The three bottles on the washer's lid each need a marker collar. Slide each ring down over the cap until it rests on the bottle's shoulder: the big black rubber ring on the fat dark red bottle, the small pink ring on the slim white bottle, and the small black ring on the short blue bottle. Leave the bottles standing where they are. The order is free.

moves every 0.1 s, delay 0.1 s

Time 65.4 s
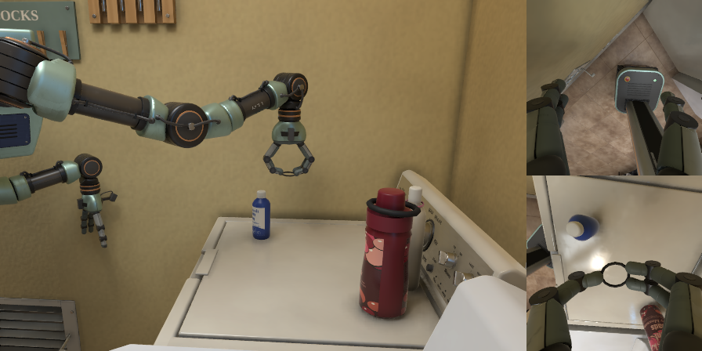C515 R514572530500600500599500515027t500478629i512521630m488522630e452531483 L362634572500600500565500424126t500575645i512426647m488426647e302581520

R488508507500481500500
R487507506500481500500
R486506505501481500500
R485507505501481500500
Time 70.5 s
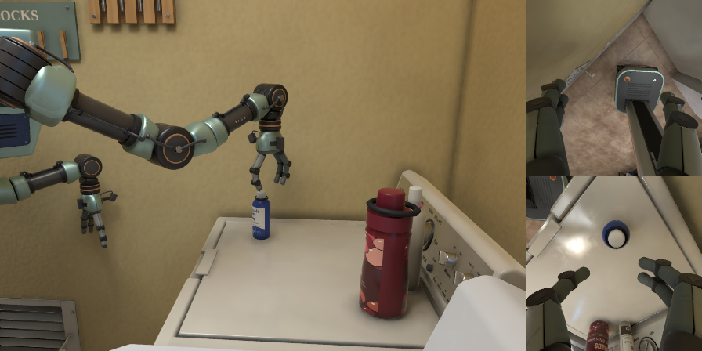C515 R506577529500600500568500573066t500457643i512540642m488540642e446542481 L362634572500600500565500424126t500575645i512426647m488426647e302581520

R532491461t500503498
R529493464t500501499
R526495467
R518496476
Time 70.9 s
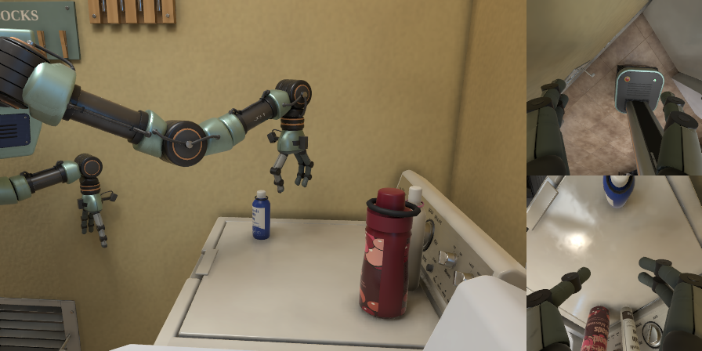C515 R518574516500600500569500573065t500459641i512541642m488541643e453539475 L362633572500600500565500424126t500575645i512426647m488426647e302581520

R512497484
R505498493
hold
hold
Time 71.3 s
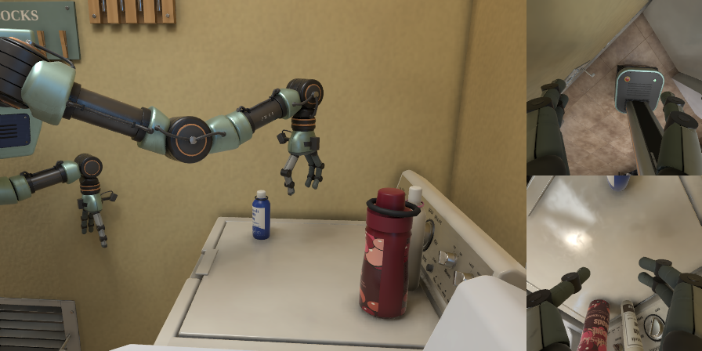C515 R523574510500600500568500573065t500458641i512541642m488541643e456536471 L362633572500600500565500424126t500575645i512426647m488426647e302581520

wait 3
R498500500
hold
R498499500
hold
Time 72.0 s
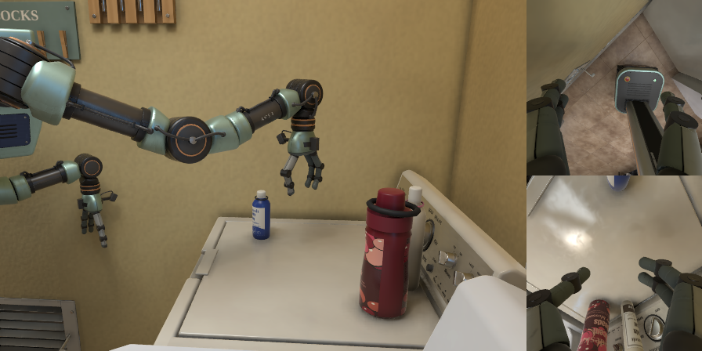C515 R522574510500600500569500573065t500458641i512541642m488541643e456536471 L362633572500600500565500424126t500575645i512426647m488426647e302581520

hold
hold
hold
hold
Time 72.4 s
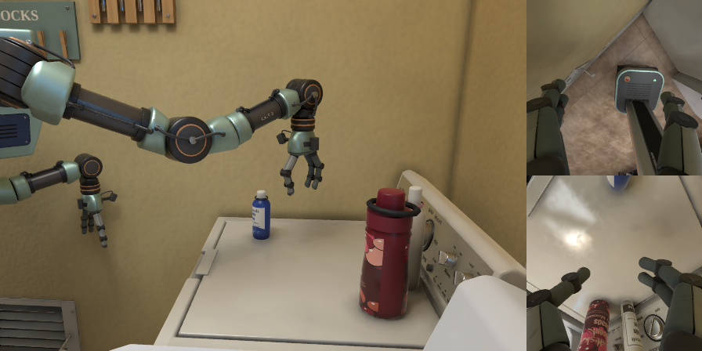C515 R522574510500600500569500573065t500458641i512541642m488541643e456536471 L362633572500600500565500424126t500575645i512426647m488426647e302581520

hold
hold
hold
hold
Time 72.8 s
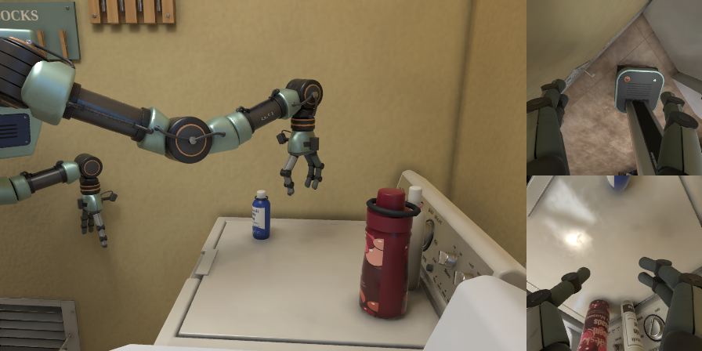C515 R522574511500600500569500573065t500458641i512541642m488541643e456536471 L362633572500600500565500424126t500575645i512426647m488426647e302581520

done
